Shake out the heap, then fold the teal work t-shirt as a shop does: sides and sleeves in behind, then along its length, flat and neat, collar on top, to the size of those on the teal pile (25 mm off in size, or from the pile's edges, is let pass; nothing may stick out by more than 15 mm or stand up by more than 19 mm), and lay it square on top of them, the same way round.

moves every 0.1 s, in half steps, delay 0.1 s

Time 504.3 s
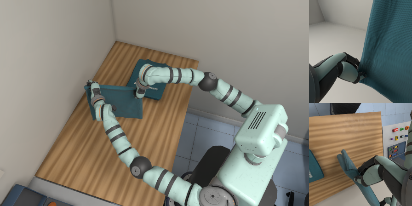C556 R493716420466563570488571430003t513531604i518547605m503548605e578690415 L435717422441559555505571429002t514466603i519451605m503452606e504722323

hold
R506498498 L509496498
L510494497
hold
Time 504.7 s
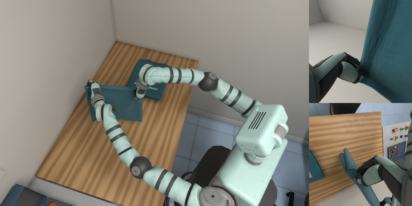C556 R494717420466563570488571430003t513531604i518547605m503548605e578690415 L435717422441559555505571429002t514466603i519451605m503452606e503723323

hold
hold
hold
hold
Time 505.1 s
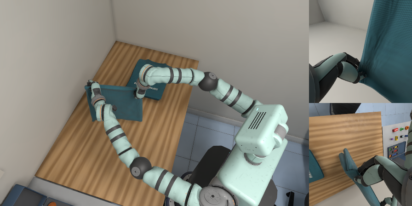C556 R494717420466563570488571430003t513531604i518547605m503548605e578690415 L435716421441559555505571429002t514466603i519451605m503452606e503723323

hold
hold
hold
hold
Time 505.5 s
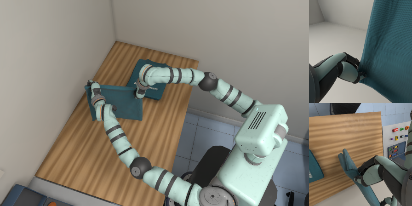C556 R494717420466563570488571430003t513531604i518547605m503548605e578690415 L435716422441559555505571429002t514466603i519451605m503452606e503723323

hold
hold
hold
hold
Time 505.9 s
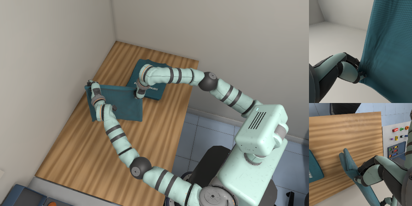C556 R494717420466563570488571430003t513531604i518547605m503548605e578690415 L435716421441559555505571429002t514466603i519451605m503452606e503723323

B502497499
B506490497
R507498505 B510482494
B513475492
